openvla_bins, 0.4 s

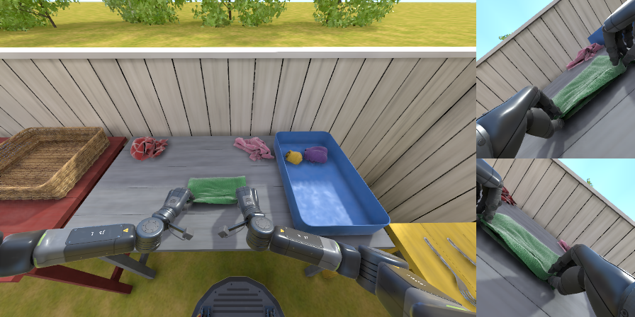R 7 164 659, -11 26 96, -18 -96 24, 0, tips 16 39 124, 23 53 126, 2 52 126, -12 47 121, -28 49 109. L -193 169 654, 11 27 96, -18 95 -25, 2, tips 16 -35 125, 22 -51 126, 3 -52 126, -12 -48 122, -27 -49 109. Base. Head 0 43. Camera 1386, 0 -70 -71

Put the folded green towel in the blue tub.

128 116 119 128 128 128 0 128 128 128 128 128 128 128 128 128 128 128 128 128 128 128 128 117 119 128 128 128 0 128 127 128 128 129 127 128 128 128 128 128 128 128 128 128 128 128 128 128 128
